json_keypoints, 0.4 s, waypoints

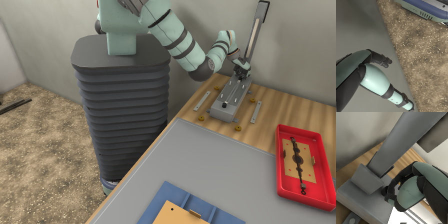R 510 -73 829, 6 8 -99, 77 -63 0, 0, tips 14 36 90, 16 43 91, 6 37 56. L -102 383 500, -68 30 -67, -70 0 71, 81, tips 13 10 103, 18 -89 104, 3 -89 105. Base. Camera -2 -906 1366, 15 75 -64, 98 -17 3
{"right": {"points": [502.7, -82.2, 948.8, 502.5, -66.2, 829.4, 518.0, -78.9, 829.4], "thumb": [14.0, 36.1, 89.7], "index": [16.3, 42.7, 90.9], "middle": [5.8, 37.2, 56.1]}, "left": {"points": [-20.3, 347.4, 579.6, -137.3, 383.2, 535.6, -67.0, 383.6, 463.7], "thumb": [12.7, 10.3, 103.3], "index": [17.8, -89.0, 104.3], "middle": [3.4, -89.5, 105.3]}, "base": [0.0, 0.0, 0.000]}

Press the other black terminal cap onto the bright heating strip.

{"right": {"points": [502.7, -82.4, 958.7, 502.3, -66.1, 839.4, 518.2, -79.0, 839.4], "thumb": [20.6, 61.1, 65.5], "index": [23.1, 18.0, 65.4], "middle": [5.8, 37.2, 53.1]}, "left": {"points": [-21.0, 347.1, 579.9, -138.1, 383.0, 535.8, -67.6, 383.4, 464.0]}, "base": [0.2, 0.3, 0.001]}
